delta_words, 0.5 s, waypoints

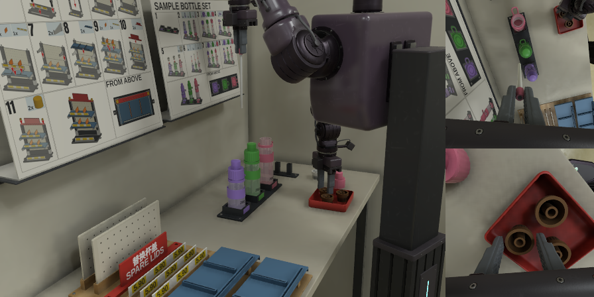R 337 591 1501, -1 100 0, 36 0 -93, 46. L 54 116 1511, 1 100 2, 66 0 -75, 11. Base. Camera 632, -1 28 96, 100 3 0

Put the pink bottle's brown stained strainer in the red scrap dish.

R up 20 away 2 tipaway 0 open 5 L up 1 near 1 tipaway 0 close 2 B500500500
